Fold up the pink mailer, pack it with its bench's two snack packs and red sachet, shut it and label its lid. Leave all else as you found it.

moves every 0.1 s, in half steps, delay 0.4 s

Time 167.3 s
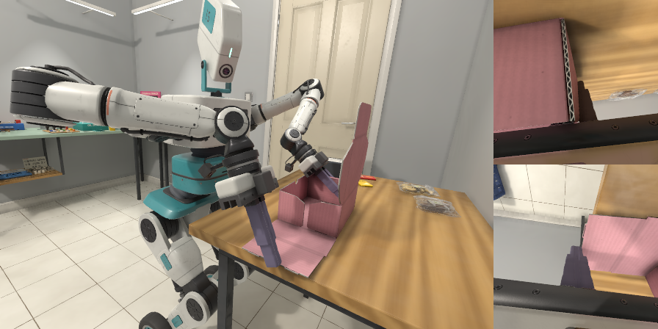C514 R515570339535591477557498582000e416503345 L582569416564563456556500583010e567483499

R529462541527498480500
R536474549529500479500
R540486554529500479500
R540500554531500479500
R537510550529500481500
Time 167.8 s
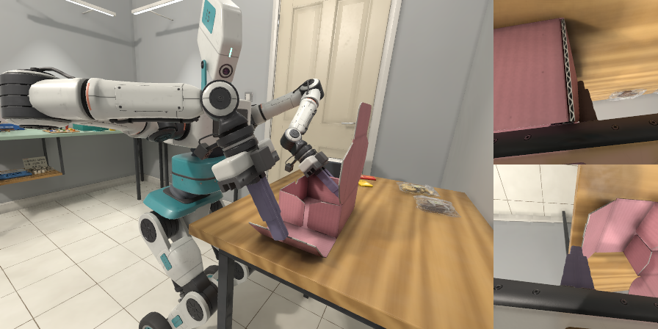C514 R519558345548587495555474579000e412504346 L582569416564563456556500583010e567483499

R536516547517498488500e509500497
R529520539507498495500e520492495
R504532505507500495500e498508501
R479546465509500495500
R466552440
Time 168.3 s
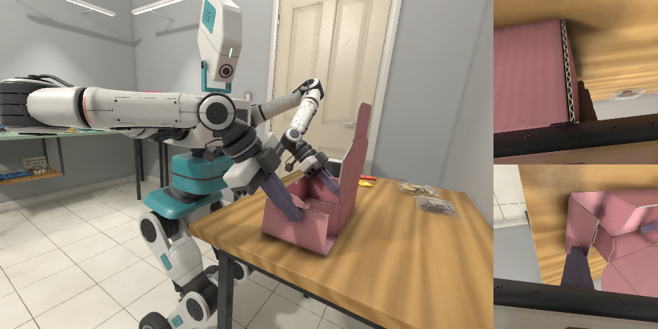C514 R529558359562577515549447570000e412507345 L582569416564563456556500583010e567483499

R473546435502500499500
R507534442
R541520456500500500500
R548510485
R536500513
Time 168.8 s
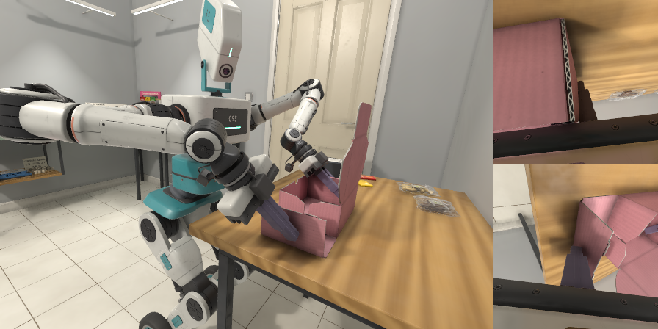C514 R525569351564574519547443567000e407511347 L582569416564563456557500582010e567483499

R522482520
R514464514
R514454514
R516452520500500500525e509478501
R516458522e509476501
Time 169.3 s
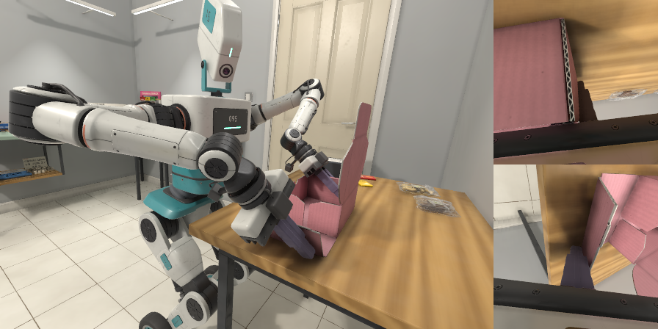C514 R533570348564574519547443567000e416509344 L582569416564563456556500583010e567483499

R516466522500500500540
R519476523500500500540
R521484529502500499536
R529488539
R536488547
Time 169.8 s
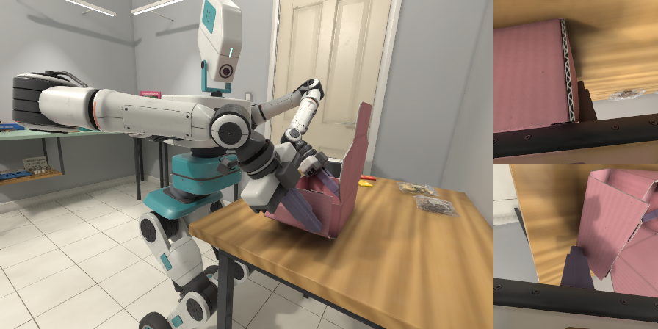C514 R537559353564574518547443567019e419504344 L582569416564563456556500583010e567483499

R539488550498498501500
R540490552497500503500
R540492552494502502500e549464506
R536496549491504499500e544460510
R521506531483504500500
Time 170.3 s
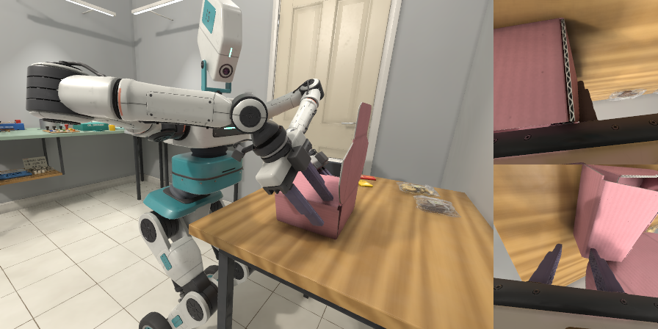C514 R545554364564574518547443567055e427500344 L582569416564563456556500583010e567483499

R508514512476506504500
R503518503472506506500
R504520501470506506500
R504522501470506504500
R504526499467506503500
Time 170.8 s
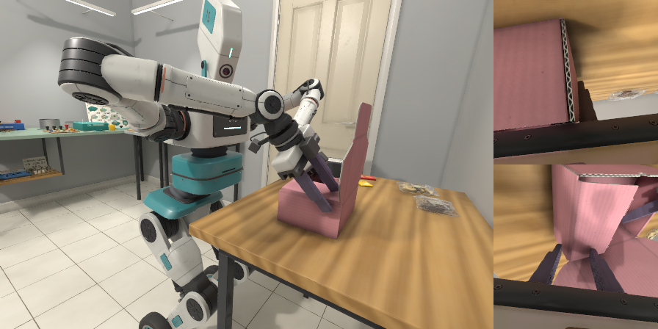C514 R551553374564576508549451572055e436492346 L582569416564563456556500583010e567483499

R504528499466506501500
R504528501466506499500
R504526499467504497500
R504524499468502494500
R506524498469502492500e559504522
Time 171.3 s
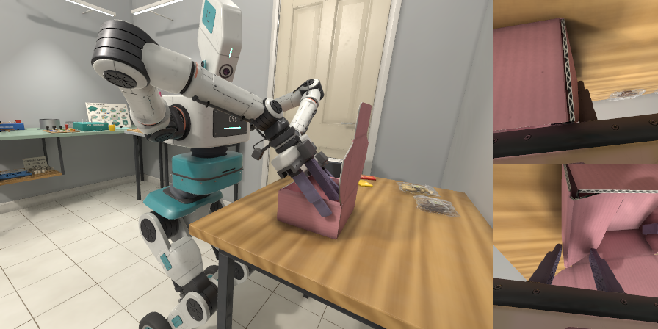C514 R552559374562576479556477580055e450484351 L582569416564563456556500583010e567483499

R504522499472502493460
R497516491482500496460
R490512482494500500460
R488506479
R489500481e475512483
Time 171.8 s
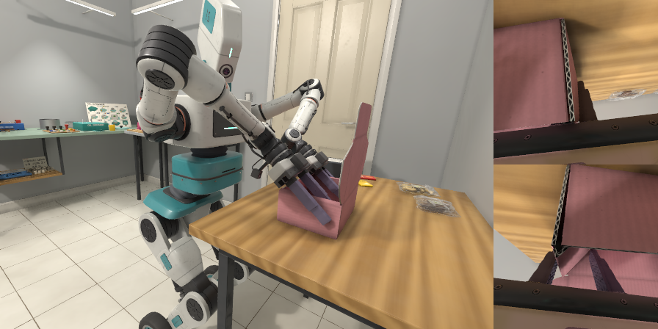C514 R553565375565563458557496582055e463484356 L582569416564563456556500583010e567483499

R493498486500500500473
hold
hold
R501502497500502500495
R501514497e506520494
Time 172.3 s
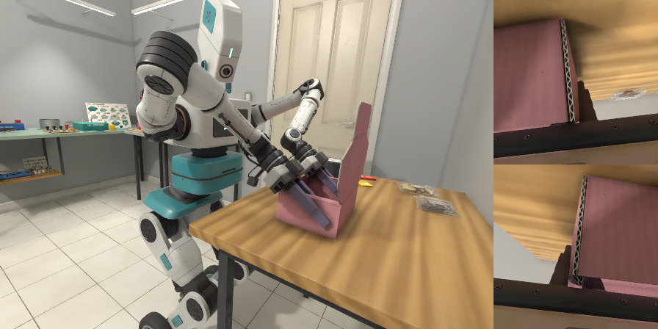C514 R551567371566561455557500582017e463486355 L581569416564563455557500582010e567483499

R502528499e509530490
R500534500
R500542500
R500550500
R500556500
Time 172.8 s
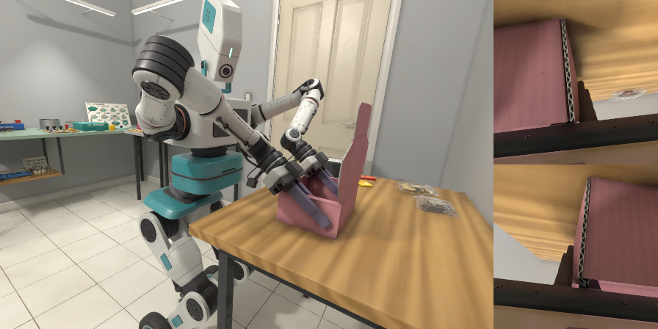C514 R550567370566560454557499582009e462489353 L582569416564563456557500582010e567483499

R501556502
hold
R502546499
hold
R504544499499500496520 L505512502498498494520
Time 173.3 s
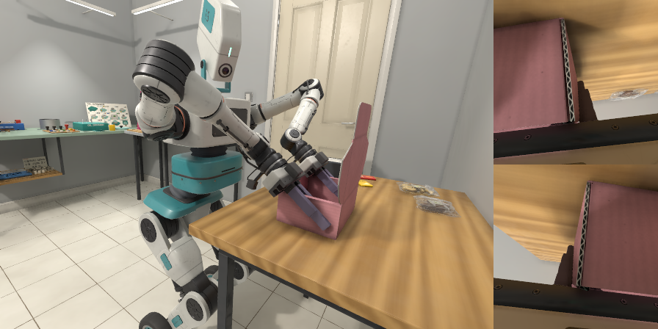C514 R550569370565561455557500582010e463490353 L582569416564563456557500582010e567483499

hold
hold
hold
hold
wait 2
R505520490 L504508499
